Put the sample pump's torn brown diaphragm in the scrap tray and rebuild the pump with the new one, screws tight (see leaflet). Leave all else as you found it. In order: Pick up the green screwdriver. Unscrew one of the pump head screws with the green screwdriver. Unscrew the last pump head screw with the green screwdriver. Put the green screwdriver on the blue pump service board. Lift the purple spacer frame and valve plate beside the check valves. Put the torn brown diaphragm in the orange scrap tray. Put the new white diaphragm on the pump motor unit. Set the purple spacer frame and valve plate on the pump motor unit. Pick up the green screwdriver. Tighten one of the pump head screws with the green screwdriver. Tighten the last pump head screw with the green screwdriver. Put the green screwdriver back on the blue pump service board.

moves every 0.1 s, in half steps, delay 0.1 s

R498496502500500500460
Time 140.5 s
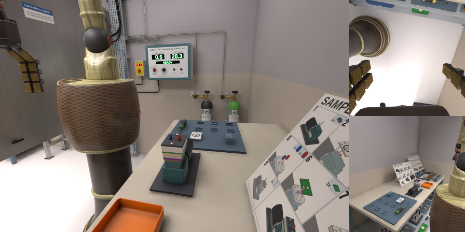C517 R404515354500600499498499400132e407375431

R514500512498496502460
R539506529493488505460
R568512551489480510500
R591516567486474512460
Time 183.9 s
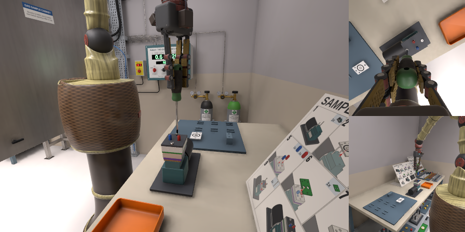C517 R504510374500600500440500420030e447382438

R496502503500380498500
R496502503500380498500
R496502503500380498500
R496502503500380500500
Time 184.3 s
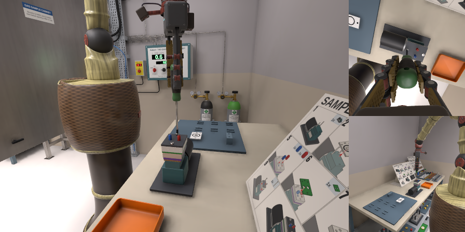C517 R504510373500600501523501403030e447382438

R496500503498380500500
R497500505498388498500
R496492503500428498500
R496484503500480500500
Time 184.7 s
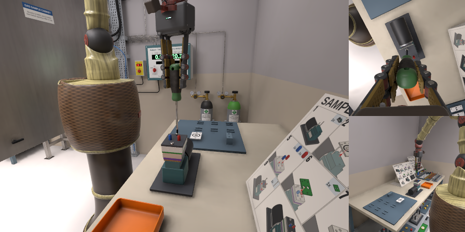C517 R504510373500600500588500453030e447382438

R498484502498542500500
R497490505498590500500
R497494505500612500500
R496496503500618500500
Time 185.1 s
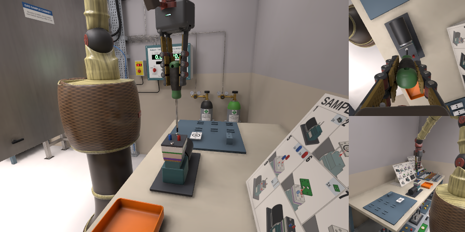C517 R504508373500600500576500435030e446381439

R498496502500618502500
R498496502500618502500
R498496502498618500500
R496496503498618500500
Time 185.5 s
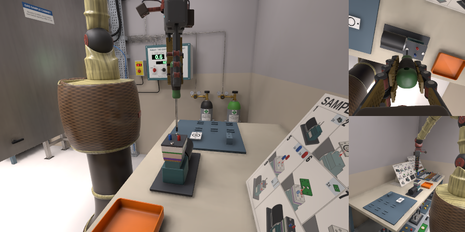C517 R504508374500600500499500400030e446381439

R497496505500616500500
R497496505500616500500
R498496502500618500500
R498496502498618500500
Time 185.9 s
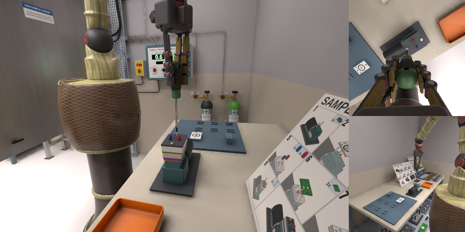C517 R504508374500600500423500436030e446381439

R498496502498618502500
R498496502500618500500
R498494502500618500500
R498496502500618500500
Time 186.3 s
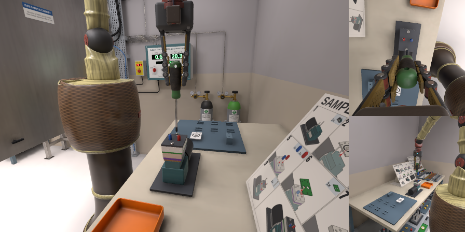C517 R504508374500600500402500518030e446381439

R498496502498618500500
R498496502498618500500
R498496502498618500500
R498496502500616500500
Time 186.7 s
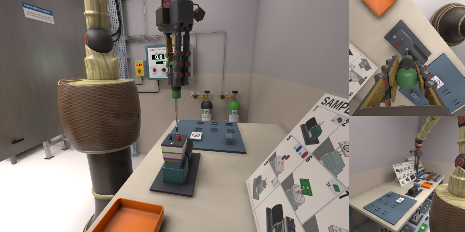C517 R504508374500600500450500587030e446381439

R496496503500616500500
R496496503500610502500
R496504503500570502500
R498512502498526500500
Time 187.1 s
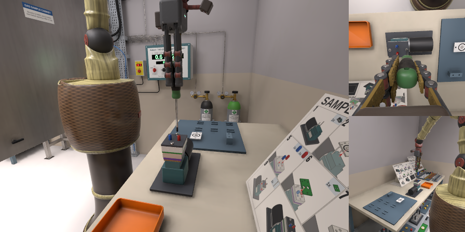C517 R504508374500600501532499595030e446381439

R498510502
hold
hold
R500496500
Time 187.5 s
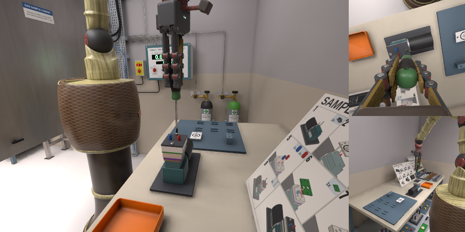C517 R504509374500600500543500590030e447381438

R500486500
R500484502
R497486505
hold
